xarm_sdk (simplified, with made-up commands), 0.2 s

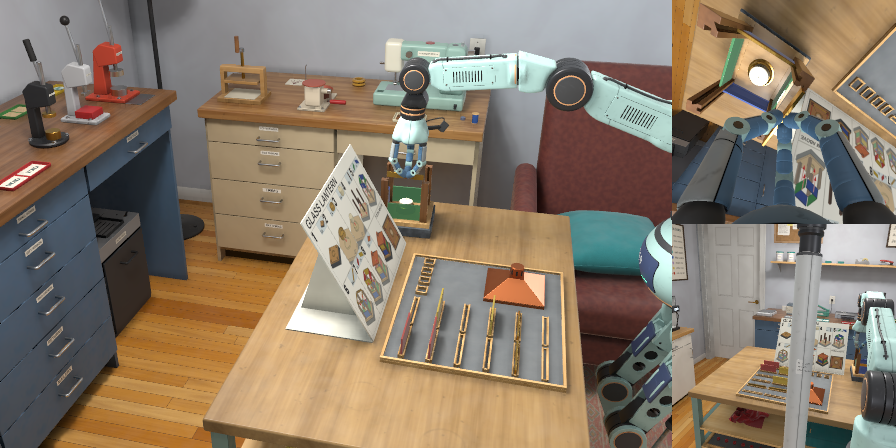R 692 -24 1039, 3 0 -100, 0 100 0, 0, tips 0 -10 147, 4 5 145, -7 5 144. Base. Camera 560 1626 1780, 17 -86 -48, -98 -19 0
arm.set_servo_cartesian([691.5, -24.3, 1038.9, -180.0, 2.0, 179.9])
arm.set_gripper_position(3)
arm.move_thumb(0.0, -9.6, 146.9)
arm.move_index(4.1, 5.1, 145.4)
arm.move_middle(-6.9, 4.9, 144.4)
base.move(0.0, 0.0, 0.0)

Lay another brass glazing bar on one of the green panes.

arm.set_servo_cartesian([691.6, -24.2, 1032.9, -180.1, 2.2, 180.6])
arm.set_gripper_position(0)
arm.move_thumb(0.0, 4.6, 138.7)
arm.move_index(-9.2, -5.3, 135.4)
arm.move_middle(5.3, -3.3, 136.2)
base.move(-0.1, 0.0, 0.0)
